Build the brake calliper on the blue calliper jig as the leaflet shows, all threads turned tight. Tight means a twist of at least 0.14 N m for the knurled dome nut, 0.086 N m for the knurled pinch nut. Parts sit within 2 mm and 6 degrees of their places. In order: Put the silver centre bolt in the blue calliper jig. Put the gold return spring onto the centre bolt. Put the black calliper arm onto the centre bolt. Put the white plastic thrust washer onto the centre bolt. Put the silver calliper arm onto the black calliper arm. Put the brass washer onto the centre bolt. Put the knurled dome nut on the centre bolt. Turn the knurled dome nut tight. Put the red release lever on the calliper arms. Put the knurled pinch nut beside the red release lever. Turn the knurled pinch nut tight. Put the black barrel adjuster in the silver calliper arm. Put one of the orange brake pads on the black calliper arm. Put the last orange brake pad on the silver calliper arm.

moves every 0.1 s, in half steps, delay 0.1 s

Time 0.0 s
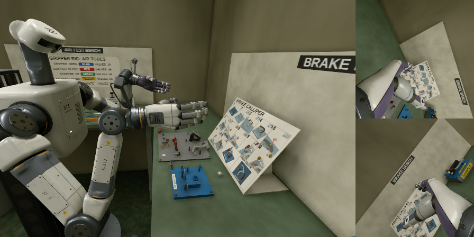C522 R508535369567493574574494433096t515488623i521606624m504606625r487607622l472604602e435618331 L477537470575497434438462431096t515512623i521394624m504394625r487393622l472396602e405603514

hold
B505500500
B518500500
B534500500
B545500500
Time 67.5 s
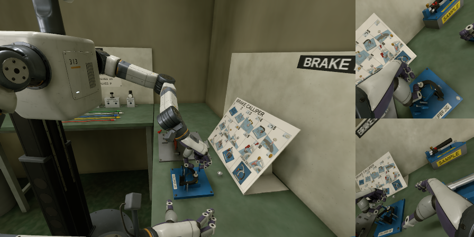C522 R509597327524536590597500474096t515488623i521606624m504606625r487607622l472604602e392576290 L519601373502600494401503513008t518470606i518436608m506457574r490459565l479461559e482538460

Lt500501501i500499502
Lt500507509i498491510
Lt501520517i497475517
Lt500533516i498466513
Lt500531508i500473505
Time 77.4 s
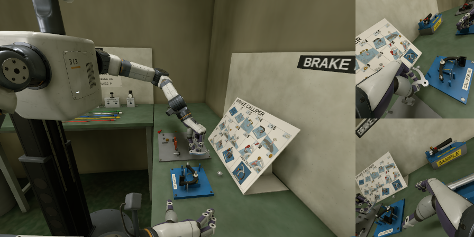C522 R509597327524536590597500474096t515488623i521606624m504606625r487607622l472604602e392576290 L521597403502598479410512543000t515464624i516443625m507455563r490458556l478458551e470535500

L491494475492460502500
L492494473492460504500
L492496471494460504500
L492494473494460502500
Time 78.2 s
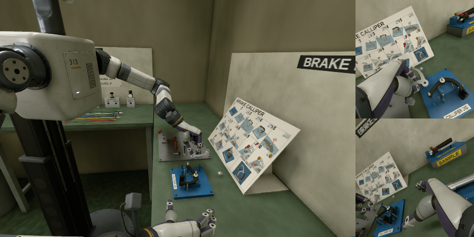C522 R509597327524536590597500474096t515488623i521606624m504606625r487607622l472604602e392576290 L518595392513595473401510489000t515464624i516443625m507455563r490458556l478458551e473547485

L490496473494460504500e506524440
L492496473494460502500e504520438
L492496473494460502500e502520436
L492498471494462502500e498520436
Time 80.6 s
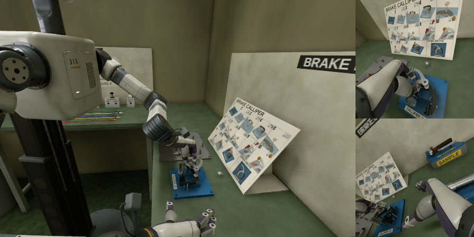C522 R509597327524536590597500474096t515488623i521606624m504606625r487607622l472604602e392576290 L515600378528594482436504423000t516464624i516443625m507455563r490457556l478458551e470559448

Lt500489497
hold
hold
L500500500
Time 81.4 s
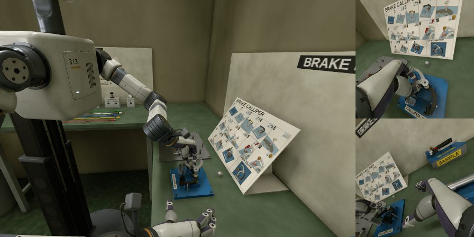C522 R509597327524536590597500474096t515488623i521606624m504606625r487607622l472604602e392576290 L515600378527595482436504423000t515464624i516443625m507455563r490457556l478458551e470559448

L500512500
L500512500
L500512500
L500510500
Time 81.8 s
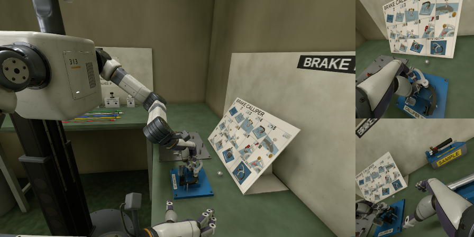C522 R509597327524536590597500474096t515488623i521606624m504606625r487607622l472604602e392576290 L515603378527595483436504423000t515464624i516443625m507455563r490457556l478458551e470560448

L500510500
L500510500
L500510500
L500508500
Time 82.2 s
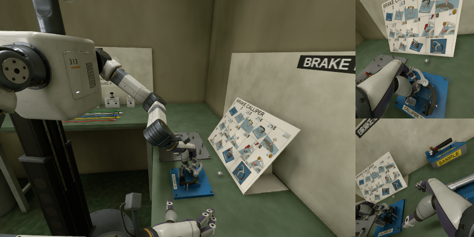C522 R509597327524536590597500474096t515488623i521606624m504606625r487607622l472604602e392576290 L515605378527595483436504423000t515464624i516443625m507455563r490457556l478458551e469561448

L500500500
hold
hold
L500500500
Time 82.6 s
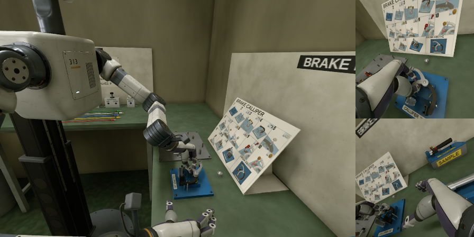C522 R509597327524536590597500474096t515488623i521606624m504606625r487607622l472604602e392576290 L515605378527595483436504423000t515464624i516443625m507455563r490457556l478458551e469561448

hold
hold
Lt501490497i501509497
Lt501496499i501504499
Lt500501500i500499500
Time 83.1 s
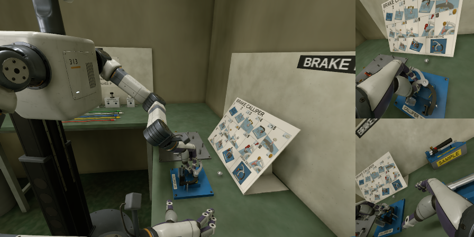C522 R509597327524536590597500474096t515488623i521606624m504606625r487607622l472604602e392576290 L515605378527595483436504423000t515464624i516443625m507455563r490457556l478458551e469561448

Lt500503500i500497500
Lt500504500i500496500
hold
Li499498500m500500502r500501502l500501501
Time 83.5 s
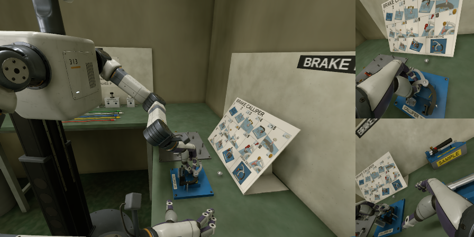C522 R509597327524536590597500474096t515488623i521606624m504606625r487607622l472604602e392576290 L515605378527595483436504423003t515466624i516441625m507455563r490457556l478458551e469561448

Li499499500m500503504r500503503l500501503
Lm500501507r500502506l500501503
L500490500m500500504r500501504l501501506
L500480500m500500503
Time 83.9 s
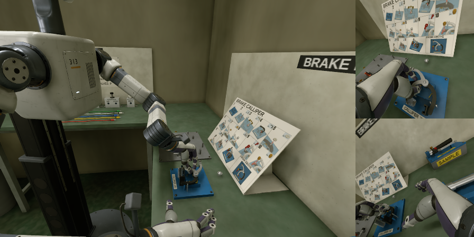C522 R509597327524536590597500474096t515488623i521606624m504606625r487607622l472604602e392576290 L515605378527595483436504423006t516469624i515438626m507457566r490459558l478459553e469561448

L500466500m499500502r500500502l500500503
L500460500r500500502l500500502
L500468500m500500502r500500502
Lm500500502r500500502
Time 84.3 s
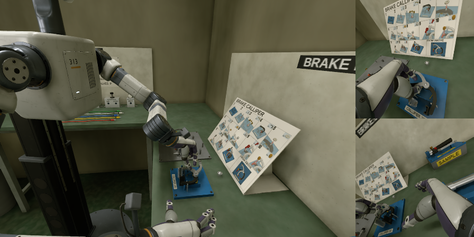C522 R509597327524536590597500474096t515488623i521606624m504606625r487607622l472604602e392576290 L515599378527595482436504423006t516469624i515438626m506457570r490460563l478460558e470559448

Lm500500502r500500502l501501501
Lm500500502r500500502
hold
Li500498500m500499502
Lt499508502i499490502
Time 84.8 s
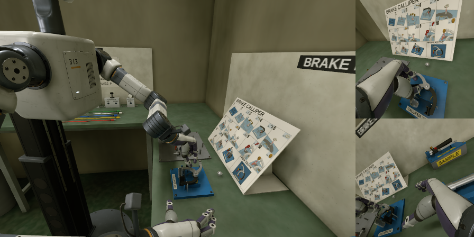C522 R509597327524536590597500474096t515488623i521606624m504606625r487607622l472604602e392576290 L515597378527595483436504423006t516469624i515438626m507457573r490460566l479461560e471559448

Lt499522502i499475502
Lt499535500i499467500
Lt500535497i500467496
Li501480496
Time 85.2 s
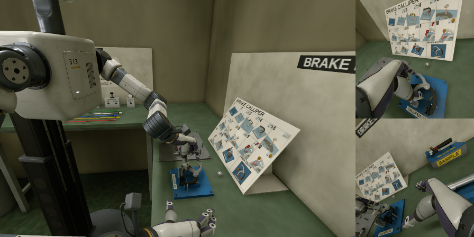C522 R509597327524536590597500474096t515488623i521606624m504606625r487607622l472604602e392576290 L515597378527595483436504423048t514495626i514408627m506456574r490460566l479461560e471559448

hold
hold
hold
L497492514502506500500t501492501i500509501
L496484530504512502500t501485501i500511502
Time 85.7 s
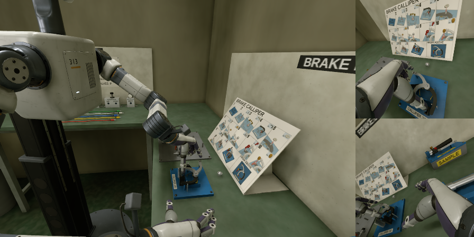C522 R509597327524536590597500474096t515488623i521606624m504606625r487607622l472604602e392576290 L515597378527595483436504423071t515512623i515395624m506456574r490460566l479461560e471559448

L495488556504518502500t500486500i500513500e510490569
L492498576504520504500t500489495i500513491e507492593
L486508595506524504500t500490489i500512488e497494614
L486512605508526504500t501489484i501511484e487492623
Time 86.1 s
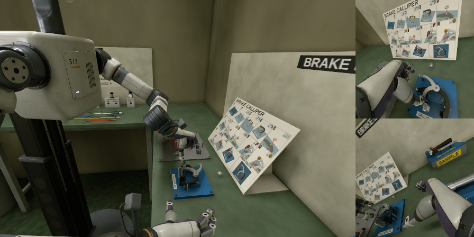C522 R509597327524536590597500474096t515488623i521606624m504606625r487607622l472604602e392576290 L514596388524595482428505430046t515495623i515412624m506456574r490460566l479461560e472557460

L483514611508526504500t500491487i501510490e478484629
L483514613508526504500t501488492i501510494e470478630
L483514613506526504500t501490497i501509499e462472628
L485514613508526504500t501489499e455464626
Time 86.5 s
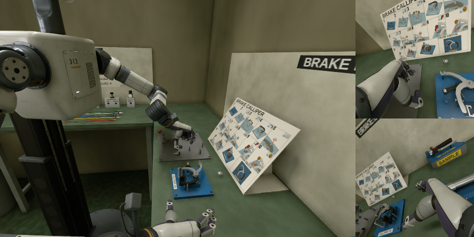C522 R509597327524536590597500474096t515488623i521606624m504606625r487607622l472604602e392576290 L510598409518597483417506445026t516482607i516426608m506456574r490460566l479461560e468555485

L485514611508526504500i501505500e447458619
L485512613508526504500t499500500i500501499e437452614
L483514613506526506500t500504499i501504499m500500498r500500499l500500499e427448610
L483514613506526506500t501500500i500502500m499500500r500500501e422444602
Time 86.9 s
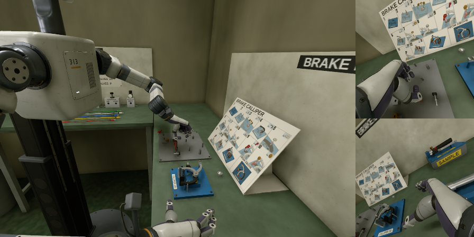C522 R509597327524536590597500474096t515488623i521606624m504606625r487607622l472604602e392576290 L507601432512598486408506461012t517472607i517433607m506456574r490460566l479461560e458547509

L485514611508526504500t501497500m499500500e418442591
L485512611508526504500m500500501r500500501e419438577
L485512611506526504500t500500499i500502500
L485512611506526504500t500498499i501505499m501500498r500500498l500499499
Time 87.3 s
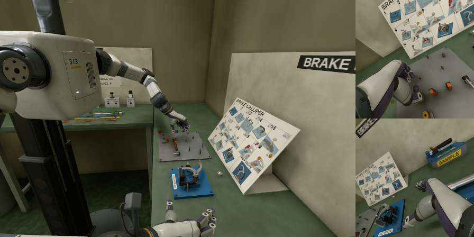C522 R509597327524536590597500474096t515488623i521606624m504606625r487607622l472604602e392575290 L504604454506599489402504479011t518472606i518435608m506456574r490460566l479461559e442535528

L484512605506524504500t499500500i500501500m500500501r500500499l500500501
L486512597506524504500t500497499i500502499m500500499r500500499l500500499
L487514585506522502500t500500501i499498501m500500501r500500501l500500501
L490516574506520502500
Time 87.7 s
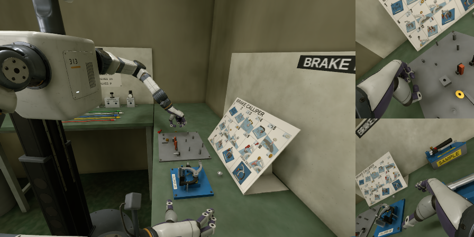C522 R509597327524536590597500474096t515488623i521606624m504606625r487607622l472604602e392576290 L500606476502600492400501496009t517471606i518437607m506457574r490460565l479461559e426524537

L493524558506518502500t500501501
L496530542504516502500i500499500
L497534522502512502500
L499530510502510502500
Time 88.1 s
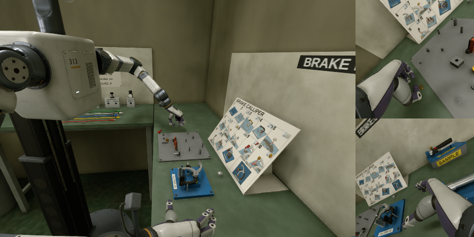C522 R509597327524536590597500474096t515488623i521606624m504606625r487607622l472604602e392576290 L498611488499600496400500509009t517471606i518436608m506456574r490460566l478461560e420520539

L500518500
hold
hold
hold
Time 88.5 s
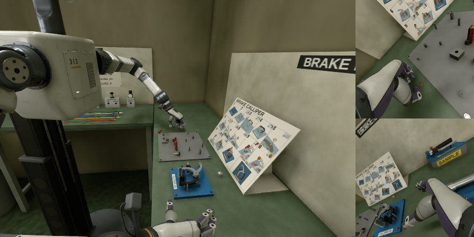C522 R509597327524536590597500474096t515488623i521606624m504606625r487607622l472604602e392576290 L498615489498600497401499514010t517471606i518436608m506456574r490460566l478461560e421521539

hold
L500504500502500500500
L500510498
L498514498502498498500
L498512500502498498500
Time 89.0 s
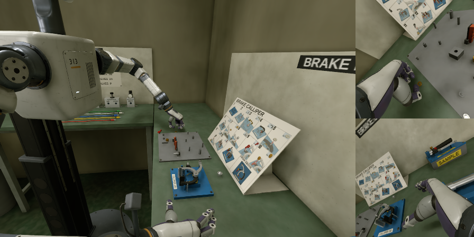C522 R509597327524536590597500474096t515488623i521606624m504606625r487607622l472604602e392576290 L498616489498600498401499514010t517471606i518436608m506456574r490460566l478461560e421522539

L498510500502500498500
L500512500502500498500
L500514500
L500512500502500500500
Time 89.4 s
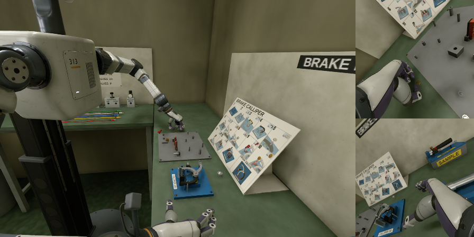C522 R509597327524536590597500474096t515488623i521606624m504606625r487607622l472604602e392576290 L498618489500600499401500513010t517471606i518436608m506456574r490460566l478461560e422523539

L500512500502500500500
L498512500
L500512500
L500512500
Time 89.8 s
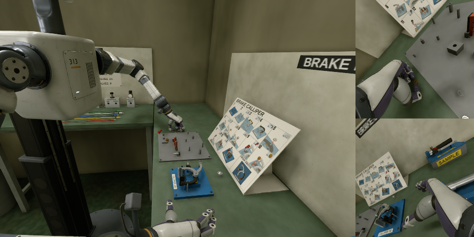C522 R509597327524536590597500474096t515488623i521606624m504606625r487607622l472604602e392576290 L498621489500600500401500513010t517471606i518436608m506456574r490460566l478461560e423525538

L500510500
L500500500
hold
hold
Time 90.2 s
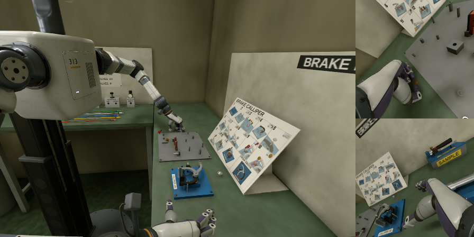C522 R509597327524536590597500474096t515488623i521606624m504606625r487607622l472604602e392575290 L498621489500600500401500513010t517471606i518436608m506456574r490460566l478461560e423525538

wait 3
Lt500496500i500503501
Lt500495500i500505500
hold
Li501505500
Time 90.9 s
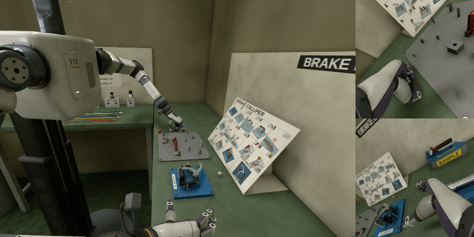C522 R509597327524536590597500474096t515488623i521606624m504606625r487607622l472604602e392576290 L498621489500600500401500513006t517468607i518438608m506456574r490460566l478461560e423525538

Lt500498500i501505500
hold
Lt500500499i500501499
Lt501498498i500502498m500500497r500500497l501500497
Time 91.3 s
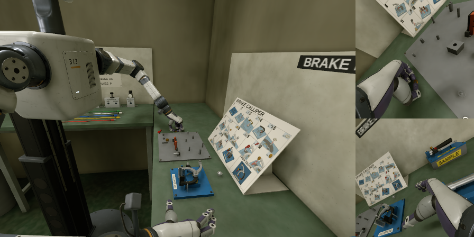C522 R509597327524536590597500474096t515488623i521606624m504606625r487607622l472604602e392576290 L498621489500600500401500513002t517466607i519442608m506456574r490460566l478461560e423525538

hold
L500502500t501496498i501504499m500500497r500500497
L500504500t500496498m500500497r500500497l500500498
Lm500500497r500500497l500500498
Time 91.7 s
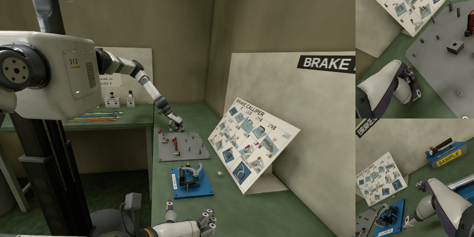C522 R509597327524536590597500474096t515488623i521606624m504606625r487607622l472604602e392576290 L498621489500600500401500513002t518467606i519442607m507456571r490460563l479461557e423525538

Lm500500497r500500497l500500498
Lm500500497r500500497l501499498
hold
Lm500500497r500499498l500499498
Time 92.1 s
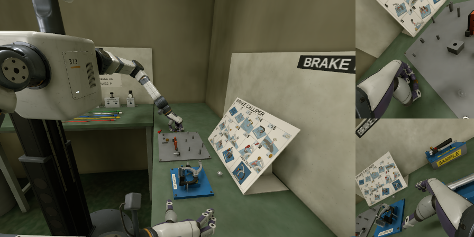C522 R509597327524536590597500474096t515488623i521606624m504606625r487607622l472604602e392576290 L498621489500600500401500513002t518467606i519442608m507456567r490460559l479460554e423525538

hold
hold
L498486500m500499500r499499499l500499499
L498466496
L506452474
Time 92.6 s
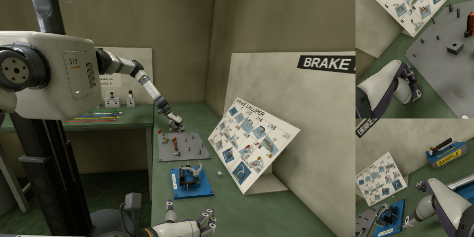C522 R509597327524536590597500474096t515488623i521606624m504606625r487607622l472604602e392576290 L498620489500600500401500513002t518466606i519442608m507456565r490459557l478459552e423525538

L509452446
L515462415
L520472397
L523480387
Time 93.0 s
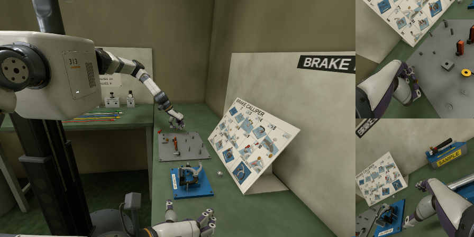C522 R509597327524536590597500474096t515488623i521606624m504606625r487607622l472604602e392576290 L500611477500600500401500513003t518466606i519442608m507455565r490458557l478458552e425525538

L523480387e575542458
L519480385e579542449
L519480387e580538443
L519480387
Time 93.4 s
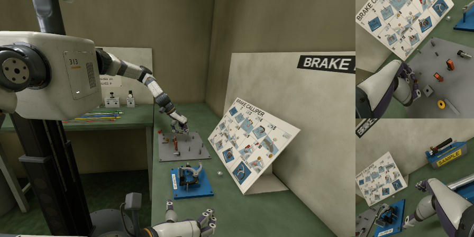C522 R509597327524536590597500474096t515488623i521606624m504606625r487607622l472604602e392576290 L504608457500600500401500513003t518466606i519442608m507455565r490458557l478458552e439533530

L521482387
L521480385
L521480387
L521480385500500498500e572522406
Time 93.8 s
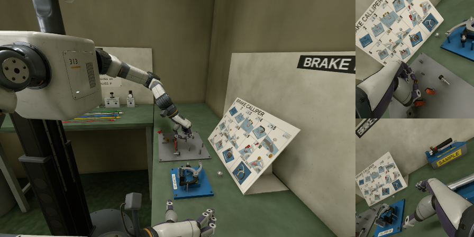C522 R509597327524536590597500474096t515488623i521606624m504606625r487607622l472604602e392576290 L508603432499600500401499513003t518466606i519442608m507455565r490458557l478458552e455541516

L521482387
L521480387
L519480387
L519478385e549506391
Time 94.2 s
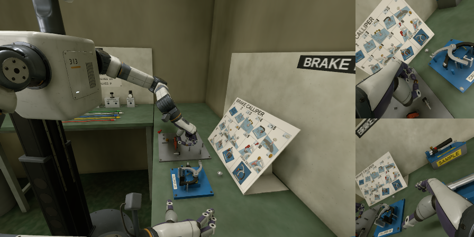C522 R509597327524536590597500474096t515488623i521606624m504606625r487607622l472604602e392576290 L512600409500600500401500513003t518466606i519442608m507455565r490458557l478458552e468545497

L521480387e543498390
L520482393e534494394
L518484401
L513494413
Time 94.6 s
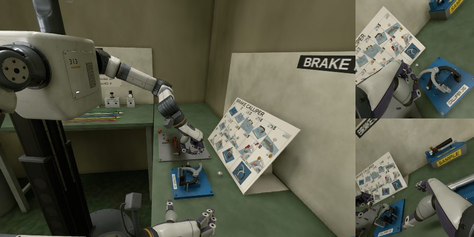C522 R509597327524536590597500474096t515488623i521606624m504606625r487607622l472604602e392575290 L517596387500600500401500513003t518466606i519442608m507455565r490458557l478458552e476546475

L512504425i500505497r500499500
L509524446
L506538470
L503542490
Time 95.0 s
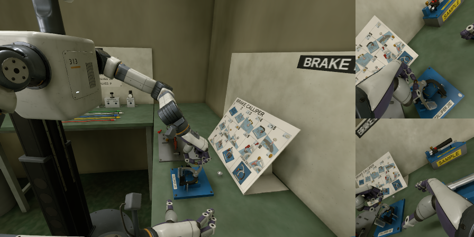C522 R509597327524536590597500474096t515488623i521606624m504606625r487607622l472604602e392576290 L519598373500600501401500513003t518466606i518442608m507455565r490458557l478458552e478547460

L500534498
L500518500
L500506500
hold
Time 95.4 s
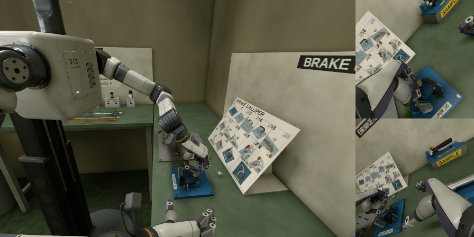C522 R509597327524536590597500474096t515488623i521606624m504606625r487607622l472604602e392576290 L519603373500600500401500513003t518466607i518442608m507455565r490458557l478458552e476550458

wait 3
L500500500502498498500
L500502500
L500506500500500498500t500497499
L500510502e502496502
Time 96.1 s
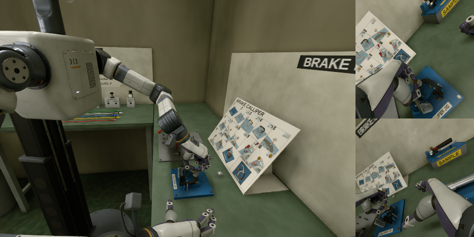C522 R509597327524536590597500474096t515488623i521606624m504606625r487607622l472604602e392576290 L519604373501600501401501512003t518467607i518442608m507455565r490458557l478458552e476550457

L500510502e502498500
L502508500
L500508500
L500508500
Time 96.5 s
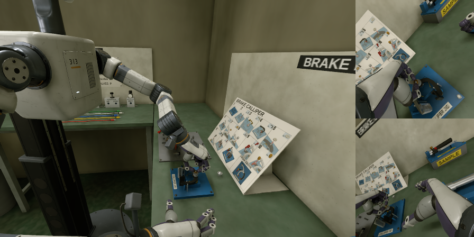C522 R509597327524536590597500474096t515488623i521606624m504606625r487607622l472604602e392576290 L519605373502600501401501512003t518467607i518443608m507455565r490458557l478458552e476550458

L500510500
L500508500
hold
L500500500
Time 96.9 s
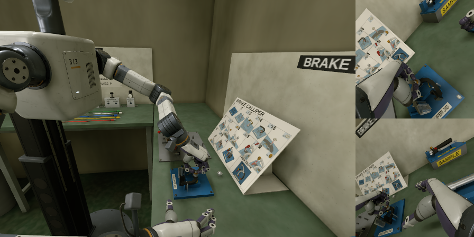C522 R509597327524536590597500474096t515488623i521606624m504606625r487607622l472604602e392576290 L519607373502600501401502512003t518467607i518443608m507455565r490458557l478458552e476551458

hold
hold
hold
hold
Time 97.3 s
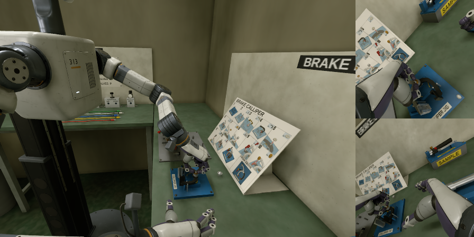C522 R509597327524536590597500474096t515488623i521606624m504606625r487607622l472604602e392576290 L519607373501600501401501512003t518467607i518443608m507455565r490458557l478458552e476551458

hold
Lt500498499i500502499
Lt501500500i500501500
Lt500502500i500498500
Lt500505500i500496500
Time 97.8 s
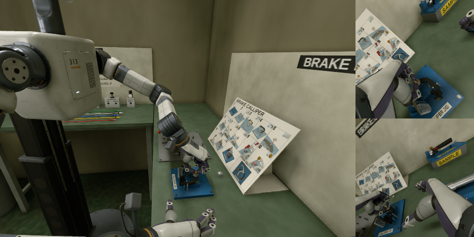C522 R509597327524536590597500474096t515488623i521606624m504606625r487607622l472604602e392576290 L519607373502600501401501512003t518467607i518443608m507455565r490458557l478458552e476551458

hold
Lt500502500i499496500m500500501r500500501l500500501
Lt499499500m500501505r500501504l500500503
Lt500498500m500500506l501502505
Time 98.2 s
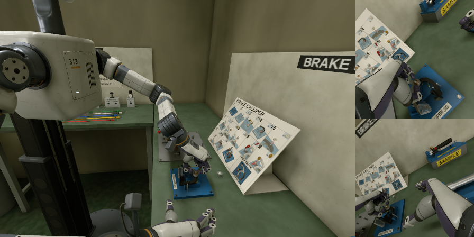C522 R509597327524536590597500474096t515488623i521606624m504606625r487607622l472604602e392576290 L519607373502600501401501512010t518471607i518438608m507455565r490458558l478458552e476551458

L500492500m500500506r500500504l500501503
L500480500t500499499m500500505r500499503l500501502
L500464500m500500502r500500502l500500502
L500456500m500500502r500500502
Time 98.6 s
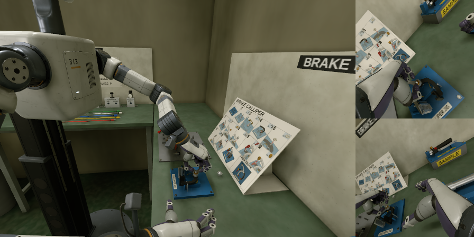C522 R509597327524536590597500474096t515488623i521606624m504606625r487607622l472604602e392576290 L519604373502600500401502512008t518470607i518437608m507456573r490458563l478460556e476550458

L500460500
L500476500r500501501l500500501
Lr500501501
hold
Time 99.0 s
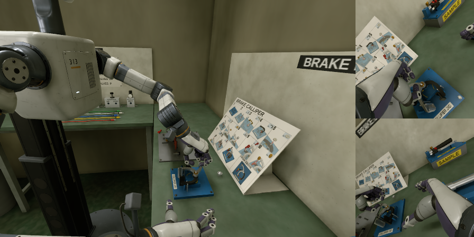C522 R509597327524536590597500474096t515488623i521606624m504606625r487607622l472604602e392576290 L519598373502600500401502512008t518469606i518437608m507456574r490459564l478460558e478548458

Lr500501501
Ll501501501
Lt500503504i499496506m499501504
Lt500514514i499484515m499497521
Lt501528518i500469517m497475543
Lt501536512i506467510m499451545
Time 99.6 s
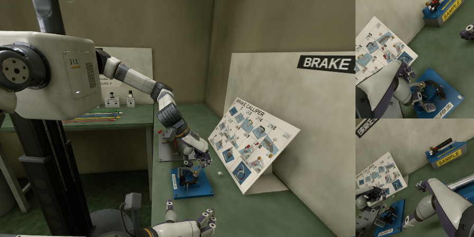C522 R509597327524536590597500474096t515488623i521606624m504606625r487607622l472604602e392576290 L519598373502600501401502512015t518474612i517431616m506457581r490460566l479461559e478548458

Lt499528504i506478502m500443528
Lt497515499i506489498m503466508
Lt497506499m502481500
Li501497499
